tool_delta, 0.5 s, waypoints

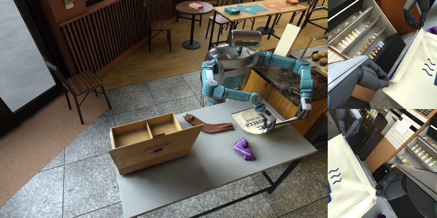R 659 987 817, 13 98 -14, 68 -19 -71, 0, tips 13 37 125, 23 49 125, 5 54 126. L 910 987 902, -2 98 -19, 10 20 98, 0, tips 14 -38 125, 23 -48 125, 5 -50 126. Base. Camera 1162, -1 70 71, 100 2 0

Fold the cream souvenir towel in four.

R491514521502500500500t504526490i496487494m499491496 L491486521498500500501t503477491i496514494m500507496 B500500500
